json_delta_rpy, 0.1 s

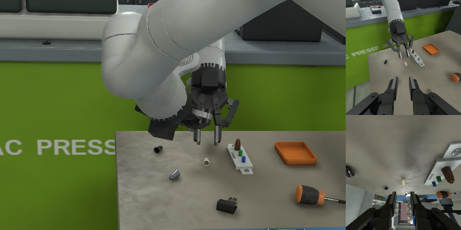R 365 -502 58, 3 73 -68, -100 5 0, 30. L 431 -332 151, -28 -76 -59, -93 36 -2, 24. Camera 493 597 525, -5 -93 -36, -100 3 5

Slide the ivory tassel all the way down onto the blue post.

{"left": {"position": {"x": 14.1, "y": 15.0, "z": 6.5}, "grip": 0.29}}
